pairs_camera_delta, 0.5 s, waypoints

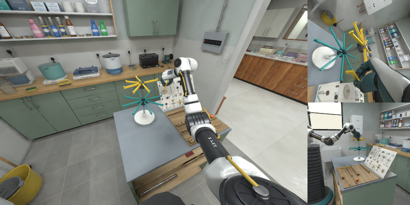R 90 -132 746, 1 39 92, -98 -18 9, 4, tips 16 37 125, 23 56 125, 6 55 126, -10 42 57, -22 42 51. Base. Camera 692, 0 -80 -60

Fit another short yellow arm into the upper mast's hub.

position x=-91 y=-72 z=-21 rotation rx=-0.5 ry=+10.8 rz=+7.7 grip=-4 thumb thumb_x=+1 thumb_y=+10 thumb_z=-3 index index_x=-1 index_y=-3 index_z=-2 middle middle_x=+0 middle_y=-5 middle_z=-2 ring ring_x=+0 ring_y=+0 ring_z=+0 little little_x=+0 little_y=+0 little_z=+0 | base forward=+0 left=+0 turn_left=+0.0
